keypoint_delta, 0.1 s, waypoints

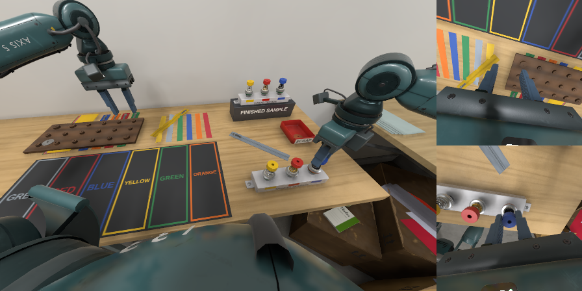R 272 298 248, 2 100 0, 86 -2 51, 24. L -290 238 397, 1 100 0, -98 1 -18, 43. Base. Head 15 45. Camera 381, 0 71 71, 100 0 0

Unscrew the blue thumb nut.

R499500499489500493512500506 L500500500 B500500500 E498499
